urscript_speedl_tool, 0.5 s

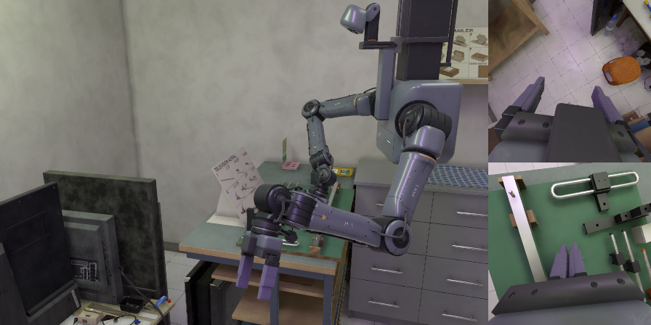R 246 706 1499, -41 87 -29, -86 -27 43, 7. L 10 527 779, -24 88 -41, -46 26 85, 94. Base. Camera 769, -1 28 96, 100 2 0

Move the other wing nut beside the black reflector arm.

speedl(in_tool([0.073, -0.004, 0.039, 0.17, 1.07, -0.47]), a=5) # right
rq_move(254) # right
speedl(in_tool([0.000, 0.000, 0.000, 0.00, 0.00, 0.00]), a=5) # left
rq_move(0) # left
set_base([0.000, 0.000, 0.000])
